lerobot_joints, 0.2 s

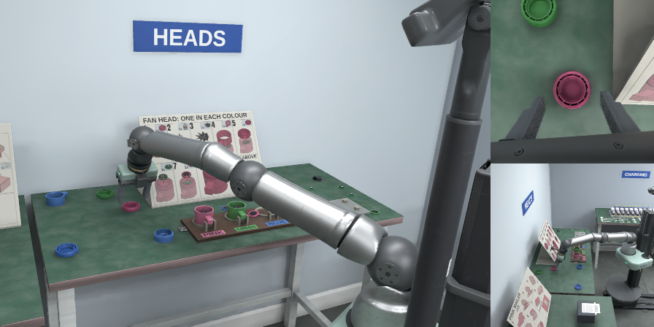R joints -7 70 -12 22 2 68 24, 849 35 51, 36 -13 -92, -33 -94 0, 69. Torso joints 381. Base. Camera -229 933 644, 56 -76 -32, -79 -61 6
{"j1.pos": -7.1, "j2.pos": 69.8, "j3.pos": -11.5, "j4.pos": 21.8, "j5.pos": 1.9, "j6.pos": 67.8, "j7.pos": 24.1, "grip.pos": 62, "t1.pos": 380.7, "forward.pos": 0.0, "left.pos": 0.0, "turn_left.pos": 0.0}

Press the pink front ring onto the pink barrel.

{"j1.pos": -7.6, "j2.pos": 70.5, "j3.pos": -12.7, "j4.pos": 23.9, "j5.pos": 0.8, "j6.pos": 61.7, "j7.pos": 25.0, "grip.pos": 62, "t1.pos": 380.8, "forward.pos": -0.1, "left.pos": 0.1, "turn_left.pos": 0.0}
